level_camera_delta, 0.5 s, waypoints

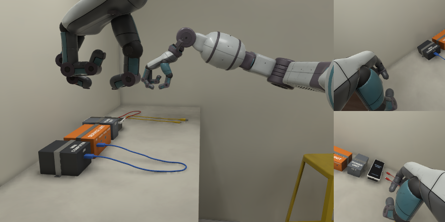R -43 168 1176, -2 99 -11, -96 1 28, 7, tips 24 39 133, 26 78 135, 9 54 93. L -105 63 433, 0 100 0, 99 0 -17, 16, tips 24 -32 133, 25 -84 135, 9 -54 93. Base. Camera 337, 0 22 98, 100 0 0

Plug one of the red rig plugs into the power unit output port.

R345594571495520503499t500500500i500500500m500500500 L500500500500500500501t500501500i500500500m500500500 B500500500
